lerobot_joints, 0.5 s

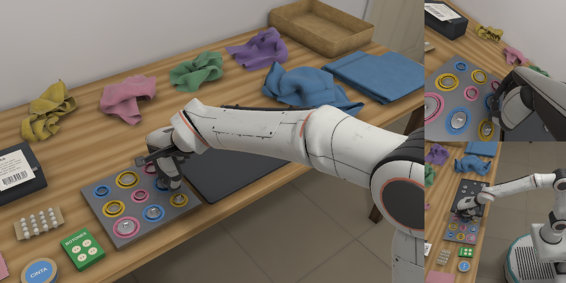R joints 5 10 106 -27 33 20, 677 -66 802, -1 1 -100, 94 -34 -1, 0, tips 24 53 155, 26 77 157, 10 64 91, -14 60 82, -31 59 74. Torso joints 284. Camera 138 383 1529, 50 -57 -65, -74 -67 2
{"j1.pos": 5.0, "j2.pos": 10.5, "j3.pos": 106.4, "j4.pos": -26.6, "j5.pos": 33.1, "j6.pos": 19.6, "grip.pos": 0, "thumb_x.pos": 24.1, "thumb_y.pos": 53.4, "thumb_z.pos": 155.1, "index_x.pos": 26.2, "index_y.pos": 76.7, "index_z.pos": 157.1, "middle_x.pos": 9.5, "middle_y.pos": 63.6, "middle_z.pos": 91.3, "ring_x.pos": -14.3, "ring_y.pos": 59.7, "ring_z.pos": 81.7, "little_x.pos": -30.9, "little_y.pos": 58.6, "little_z.pos": 74.4, "t1.pos": 283.7}

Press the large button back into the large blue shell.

{"j1.pos": 5.2, "j2.pos": 10.5, "j3.pos": 103.8, "j4.pos": -25.9, "j5.pos": 35.9, "j6.pos": 17.1, "grip.pos": 2, "thumb_x.pos": 24.2, "thumb_y.pos": 49.1, "thumb_z.pos": 154.4, "index_x.pos": 24.9, "index_y.pos": 83.8, "index_z.pos": 156.7, "middle_x.pos": 9.5, "middle_y.pos": 61.7, "middle_z.pos": 95.9, "ring_x.pos": -14.2, "ring_y.pos": 58.4, "ring_z.pos": 86.2, "little_x.pos": -29.9, "little_y.pos": 56.1, "little_z.pos": 77.9, "t1.pos": 283.7}
